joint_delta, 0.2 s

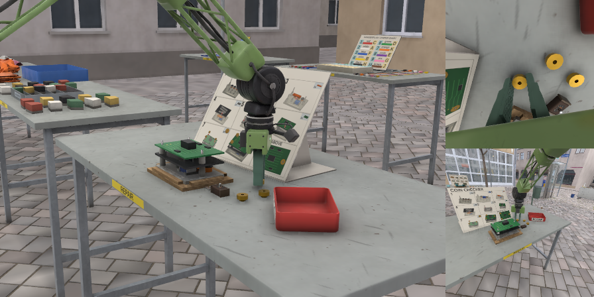R joints 5 50 85 0 45 -143, 970 -86 860, 0 0 -100, -67 -74 0, 25. Torso joints 603. Base. Camera 264 -1069 1245, 51 83 -24, 85 -52 0

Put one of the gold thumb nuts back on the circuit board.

R491482499503524447489
